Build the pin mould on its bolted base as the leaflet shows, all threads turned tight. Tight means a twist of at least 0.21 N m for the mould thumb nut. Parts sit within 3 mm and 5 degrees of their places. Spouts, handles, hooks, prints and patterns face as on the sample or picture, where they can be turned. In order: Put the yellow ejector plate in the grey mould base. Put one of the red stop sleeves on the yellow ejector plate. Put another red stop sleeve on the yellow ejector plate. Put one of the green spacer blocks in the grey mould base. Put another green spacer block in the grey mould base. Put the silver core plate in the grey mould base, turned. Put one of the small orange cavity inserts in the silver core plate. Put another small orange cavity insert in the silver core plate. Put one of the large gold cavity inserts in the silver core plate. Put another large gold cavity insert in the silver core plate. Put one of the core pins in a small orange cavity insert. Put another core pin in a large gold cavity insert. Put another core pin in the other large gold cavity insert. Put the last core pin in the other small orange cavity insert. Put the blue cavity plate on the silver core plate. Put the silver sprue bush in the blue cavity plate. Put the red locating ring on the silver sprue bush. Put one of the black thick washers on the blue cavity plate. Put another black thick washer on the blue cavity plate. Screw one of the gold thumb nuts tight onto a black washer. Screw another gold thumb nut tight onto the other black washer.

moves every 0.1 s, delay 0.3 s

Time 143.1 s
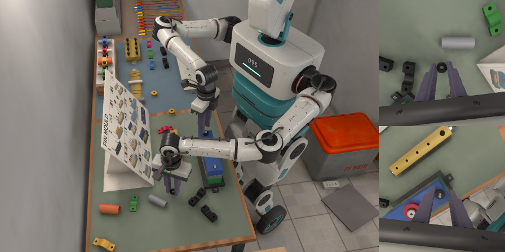C547 R513747481500600500553500585031e474674544 L485769422499600500406499535023e560701419

R473520541501484500508e490512548 L537470515
R473520541501484500500 L538471515
R472519541501483500500 L537472514
R472519542501483500500 L536475513
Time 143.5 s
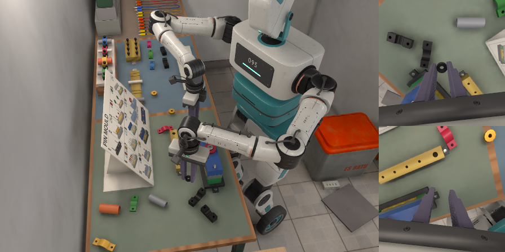C547 R502754497500600499532501595031e468678561 L500755428499600499406499535023e572695408

R473519541501484501500 L531483512
R474519539500484501500 L525494510
R476517535500486500500 L517503507
R480513529501488500500 L508508504
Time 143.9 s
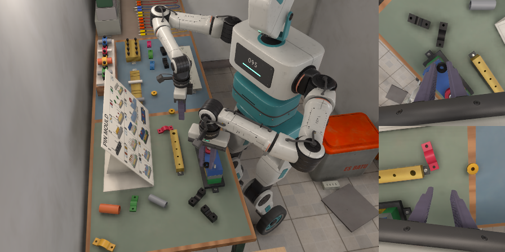C547 R490762516501600500507500600039e467684584 L516744434499600500406499535023e583690403

R486509521501491501500 L503507501
R491506513501495501500
R495504507501497500500 L500501500
R498502502500499500500
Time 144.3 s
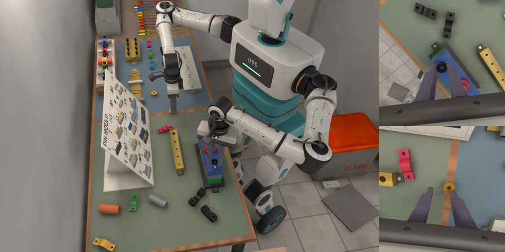C547 R480769530500600499487501599039e472689603 L522745436500600500406500535023e588691401

R500500500
hold
hold
hold
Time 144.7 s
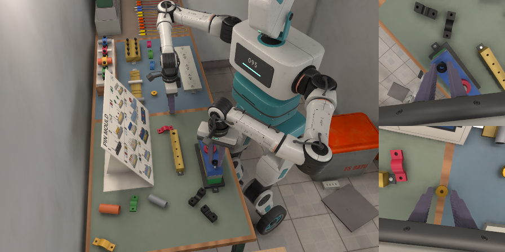C547 R478771533500600500483500599039e474690607 L523746436500600500406500535023e588691401

R500503500 L500503500
R500506500500499500500e499498497 L500507501
R500510500500498500500 L500510501
R500513500500497500500 L500512500
R500511500 L500512500
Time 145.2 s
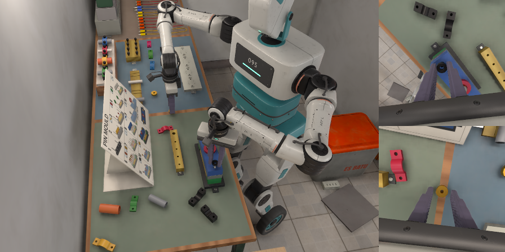C547 R479771533500600500483500599039e474690607 L523747436500600500406500535023e588692401

R500507500 L499508499
L500504500
hold
hold
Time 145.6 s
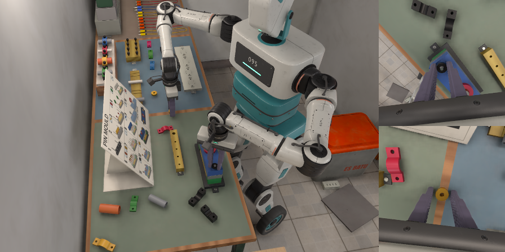C547 R478776533500600500480500598039e473691606 L522751436500600500406500535023e588693401

hold
R499500500500500500461 L500501500500500500510
L500501500500500500509
R500500500
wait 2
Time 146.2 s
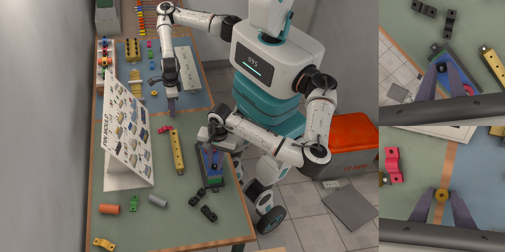C547 R478776533500600500480500598039e473691606 L522752436500600500406500535023e588694401

hold
hold
hold
hold
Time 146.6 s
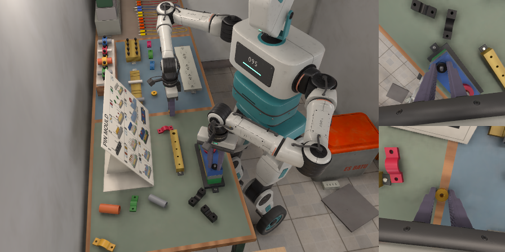C547 R478776533500600500480500598028e473691606 L522752436500600500406500535023e588694401

hold
R500497500500499500500 L500497500
R501491500 L500492500
R504483494500496500500 L502487497
R509477486500492500500 L505485491
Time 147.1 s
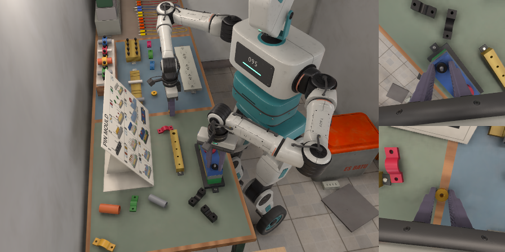C547 R478776533500600500480500598028e473691606 L522752436500600500406500535032e588694401

R517474475501489500500 L509489480
R523474466500487500500 L514499470
R526476461500485500500 L519507462
R527477460500485500500e491484452 L521510458
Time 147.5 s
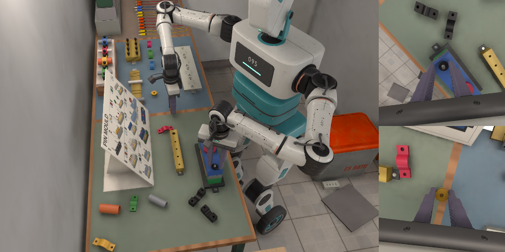C547 R480770530500600500474500596028e472689604 L523747435500600500406500535032e590692400

R528477460500486500500e495483450 L521510457
R527476460499486500500e499485452 L521510457
R527476460499485499500e503487452 L521510456
R527476460500485499500e506487453 L521510456
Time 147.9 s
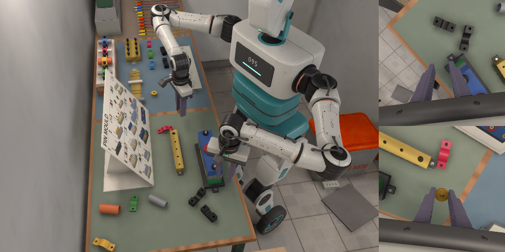C547 R491759514500600501453499588028e467683584 L531749419500600500406499535032e603693397

R526478460500486500500e510487453 L521511457
R526479461499486500500 L521510459
R523487466499487500500 L518508463
R518498473499490500500 L515507470
